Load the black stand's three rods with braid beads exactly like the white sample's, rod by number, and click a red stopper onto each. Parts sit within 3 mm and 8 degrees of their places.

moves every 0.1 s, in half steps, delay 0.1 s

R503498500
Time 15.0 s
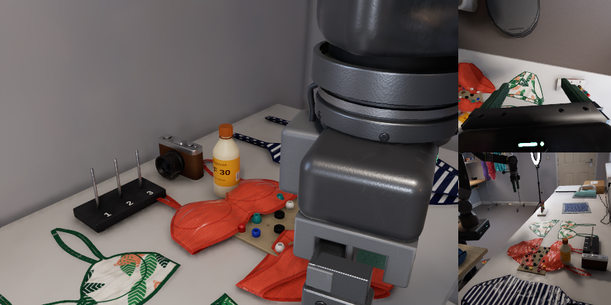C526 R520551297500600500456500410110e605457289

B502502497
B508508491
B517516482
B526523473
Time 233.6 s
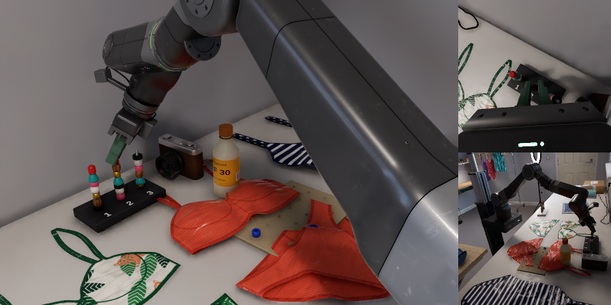C526 R439601449450587506512500599014e504509368

hold
R502498499
hold
hold
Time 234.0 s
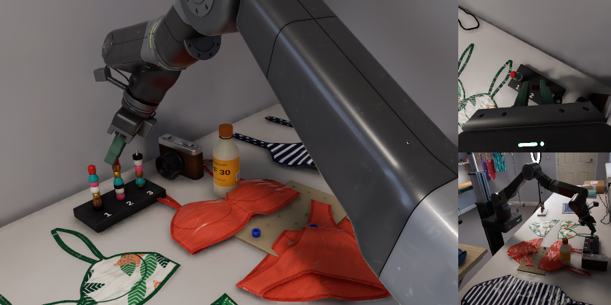C526 R439601448450587506512500599022e504509368

hold
hold
R516480497500502500500
R534464497500504500500
R564460494500508500500
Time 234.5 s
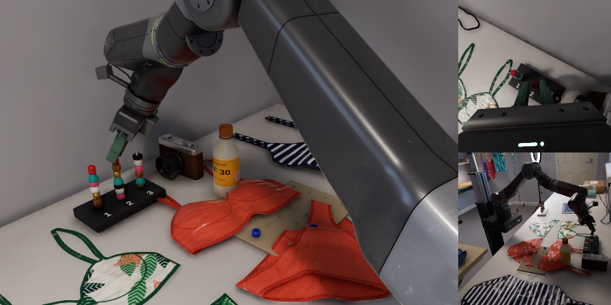C526 R441598448450587506513500599022e505507368

R590472490500510500500
R603478490500514500500
R604482491500516500500
R604484491500516500500
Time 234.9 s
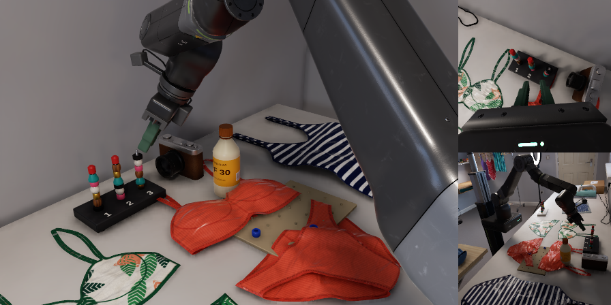C526 R460593447451586511521500598022e515495365

R604486491499516498510
R603484490499518498500
R603484490500518500500
R606484490500518500500
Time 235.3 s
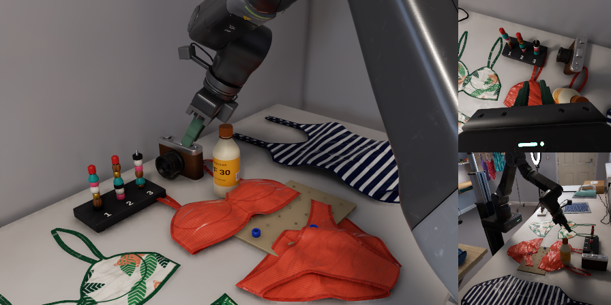C526 R483590445453586517534500594030e526486361

R606484490499518498500
R603486490499518498500
R601490491502518499500
R597508492502518499500
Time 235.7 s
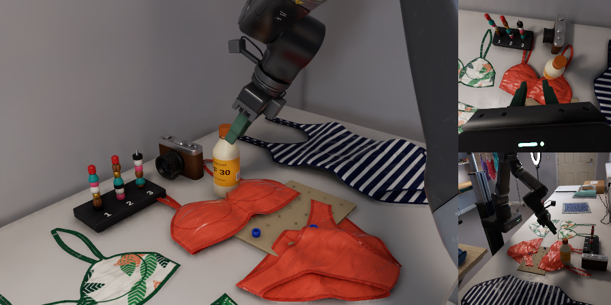C526 R505587444455586523546500589032e537478357

R588534492499516498500
R568564493499516498500
R549584495500516500500
R527590495500514500500
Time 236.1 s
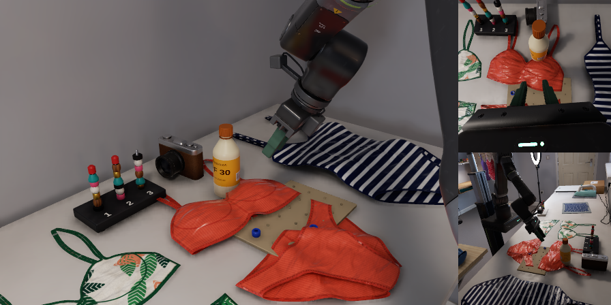C526 R522596442459587528557500582032e545478358

R517586495502512499500
R507574496502508499500
R505558496500506500500
R502538499
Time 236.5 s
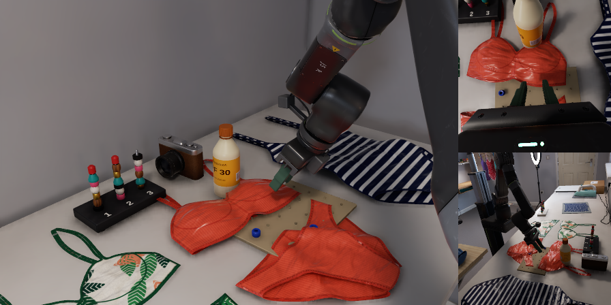C526 R526614442461587531563500578032e545486367

R500522497
R500508497
R500502497
hold
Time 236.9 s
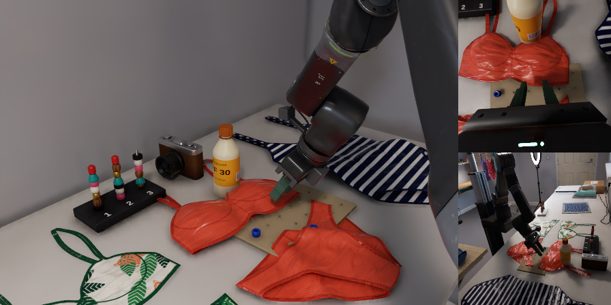C526 R526619442461587532564500577032e545490371

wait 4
R497498497
hold
hold
hold
R502516499
